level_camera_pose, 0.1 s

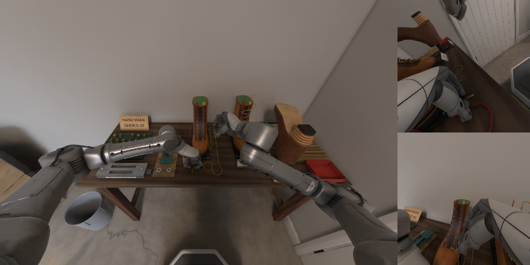R 71 393 461, -54 78 32, 1 -38 93, 6, tips 17 35 122, 18 66 124, 7 47 80, -10 43 71. L -33 611 396, -1 100 -7, -100 0 5, 5, tips 17 -35 122, 19 -66 123, 7 -47 80, -11 -43 71. Base. Head 0 42. Camera 618, 0 67 74, 100 0 0
R518598365446578532501462593006t500500500i500500500m500500500r500500500 L492653349499600493400500505005t500500500i500500500m500500500r500500500 B500500500 E500500

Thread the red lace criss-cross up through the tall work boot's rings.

Rm500499500 L492653349499600493400500505000t501496500i500503500m500499500
